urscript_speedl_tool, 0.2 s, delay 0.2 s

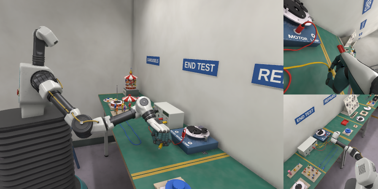R 104 431 697, -1 95 -30, 81 -17 -57, 3, tips 18 33 106, 18 58 108, 7 44 66, -10 42 58, -22 41 53. Base. Camera 1281, 1 25 97, 100 -3 0

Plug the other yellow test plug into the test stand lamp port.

speedl(in_tool([0.066, 0.067, -0.003, -0.07, 0.65, 0.29]), a=5)
rq_move(255)
set_thumb([0.000, 0.000, 0.000])
set_index([0.000, 0.000, 0.000])
set_middle([0.000, 0.000, 0.000])
set_ring([0.000, 0.000, 0.000])
set_little([0.000, 0.000, 0.000])
set_base([0.000, 0.000, 0.00])
